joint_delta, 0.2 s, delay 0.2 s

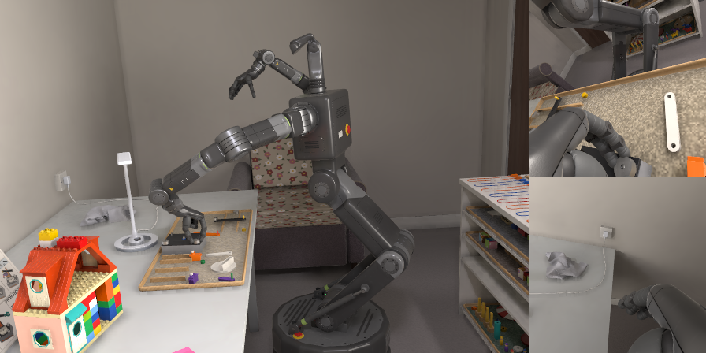R joints 106 61 -63 102 -82 83 -133, 461 -225 478, -5 41 -91, 99 12 0, 96, tips 15 -12 123, 21 106 124, 4 106 125, -13 107 122, -28 104 102. L joints 84 75 -114 63 129 -89 -142, 308 535 56, -1 -1 -100, 51 86 -1, 16, tips 15 -31 124, 24 -63 125, 6 -61 125, -10 -43 56, -22 -42 51. Torso joints 284. Base. Camera -648 1993 696, 41 -88 -24, -91 -40 -7

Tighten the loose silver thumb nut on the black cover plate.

L500500500501498500499496t500500500i500499500m500499500r500500500l500500500 B500500500
